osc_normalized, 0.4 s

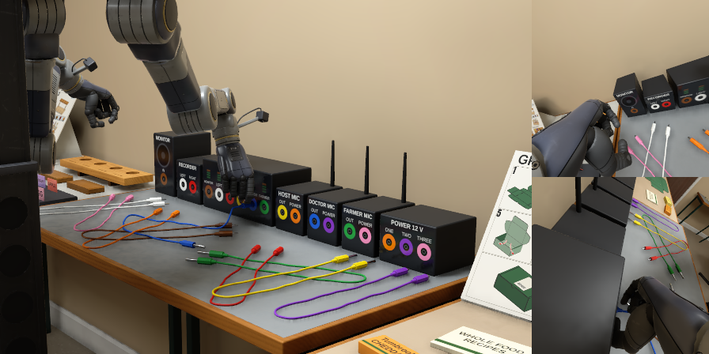R 515 63 60, 18 24 -95, -28 -91 -29, 15, tips 21 25 107, 17 67 108, 6 43 74, -10 41 63, -22 40 58. L 357 420 212, 21 -14 -97, -92 -36 -15, 12, tips 17 -28 106, 17 -66 108, 6 -43 74, -10 -40 66, -21 -39 60. Base. Camera -681 -1439 504, 63 75 -20, 76 -65 0

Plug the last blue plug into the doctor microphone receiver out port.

[-0.203, -0.066, 0.134, -0.024, -0.006, -0.015, 0.74, -0.015, 0.016, -0.001, 0.000, 0.000, 0.000, 0.000, -0.002, 0.006, 0.000, 0.000, 0.008, 0.005, -0.001, 0.006, -0.003, -0.001, 0.002, 0.000, 0.000, 0.000, 0.75, 0.000, 0.000, 0.000, 0.000, 0.000, 0.000, 0.000, 0.000, 0.000, 0.000, 0.000, 0.000, 0.000, 0.000, 0.000, 0.000, 0.000, 0.000]
